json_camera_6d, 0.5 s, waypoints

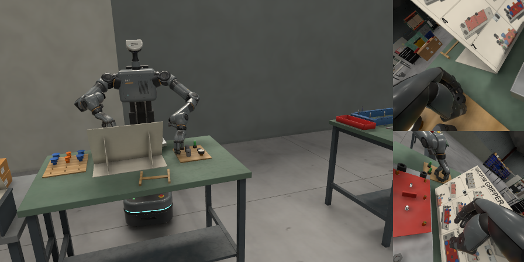R -533 11 1786, 4 96 28, 92 7 -38, 31, tips 17 23 123, 26 71 125, 6 71 124, -13 40 67. L -118 130 1875, 4 96 29, 13 -29 95, 22, tips 17 -28 123, 25 -66 124, 6 -67 125, -13 -40 61. Base. Camera 692, -4 -96 -29
{"right": {"position": [-0.533, 0.011, 1.786], "rotation": [0.381, -0.274, 0.883, 0.924, 0.068, -0.377], "gripper": 0.031, "thumb": [0.017, 0.023, 0.123], "index": [0.026, 0.071, 0.125], "middle": [0.006, 0.071, 0.124], "ring": [-0.013, 0.040, 0.067]}, "left": {"position": [-0.118, 0.130, 1.875], "rotation": [-0.991, -0.002, 0.133, 0.128, -0.292, 0.948], "gripper": 0.022, "thumb": [0.017, -0.028, 0.123], "index": [0.025, -0.066, 0.124], "middle": [0.006, -0.067, 0.125], "ring": [-0.013, -0.040, 0.061]}, "base": [0.000, 0.000, 0.000]}

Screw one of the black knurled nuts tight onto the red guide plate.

{"right": {"position": [-0.533, 0.011, 1.786], "rotation": [0.381, -0.274, 0.883, 0.924, 0.068, -0.377], "gripper": 0.031, "thumb": [0.017, 0.023, 0.123], "index": [0.026, 0.070, 0.125], "middle": [0.006, 0.071, 0.124], "ring": [-0.013, 0.041, 0.066]}, "left": {"position": [-0.127, 0.101, 1.872], "rotation": [-0.992, -0.001, 0.124, 0.119, -0.284, 0.951], "gripper": 0.007, "thumb": [0.017, -0.036, 0.121], "index": [0.025, -0.064, 0.124], "middle": [0.006, -0.061, 0.123], "ring": [-0.013, -0.041, 0.057]}, "base": [0.000, 0.000, 0.000]}
